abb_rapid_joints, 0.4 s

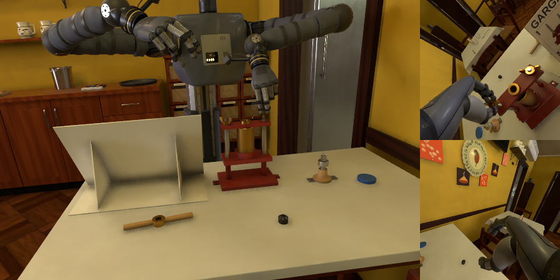R joints 108 81 -96 117 -83 36 -147, 526 -248 435, 21 54 -81, 93 15 34, 59, tips 15 10 124, 24 84 125, 6 84 125, -10 40 66, -22 39 60. L joints 97 26 -104 130 49 -79 83, 424 23 250, 7 13 -99, -90 43 -1, 11, tips 15 -33 124, 24 -59 126, 5 -59 125, -10 -43 56, -22 -42 51. Torso joints 739. Camera 1201 -457 465, -89 33 -33, 37 93 -6
T_ROB_R: MoveAbsJ [108.1,81.4,-96.1,117.4,-82.9,35.9,-147.1], vmax, fine, tool0;
T_ROB_R: g_MoveTo 59.5;
T_ROB_R: Set_thumb [14.7,9.5,124.3];
T_ROB_R: Set_index [23.9,83.7,125.5];
T_ROB_R: Set_middle [6.0,84.3,125.3];
T_ROB_R: Set_ring [-9.9,40.5,65.8];
T_ROB_R: Set_little [-21.5,38.9,59.6];
T_ROB_L: MoveAbsJ [97.2,26.4,-104.2,130.3,48.9,-79.5,82.8], vmax, fine, tool0;
T_ROB_L: g_MoveTo 11.2;
T_ROB_L: Set_thumb [15.4,-32.7,124.2];
T_ROB_L: Set_index [23.7,-58.5,126.1];
T_ROB_L: Set_middle [5.2,-59.2,124.6];
T_ROB_L: Set_ring [-10.0,-43.2,55.7];
T_ROB_L: Set_little [-21.9,-41.7,50.6];
Set_torso [739.0];

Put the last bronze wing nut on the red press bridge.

T_ROB_R: g_MoveTo 59.1;
T_ROB_R: Set_thumb [14.7,9.4,124.3];
T_ROB_R: Set_index [24.0,84.0,125.5];
T_ROB_R: Set_middle [6.0,84.4,125.3];
T_ROB_R: Set_ring [-9.9,40.5,65.7];
T_ROB_R: Set_little [-21.2,39.0,59.1];
T_ROB_L: MoveAbsJ [96.4,27.1,-104.8,131.7,45.4,-79.5,84.5], vmax, fine, tool0;
T_ROB_L: g_MoveTo 0.0;
T_ROB_L: Set_thumb [20.5,-61.8,112.1];
T_ROB_L: Set_index [20.2,-40.8,118.9];
T_ROB_L: Set_middle [5.9,-46.8,118.1];
T_ROB_L: Set_ring [-10.1,-43.5,55.5];
T_ROB_L: Set_little [-21.2,-40.9,51.3];
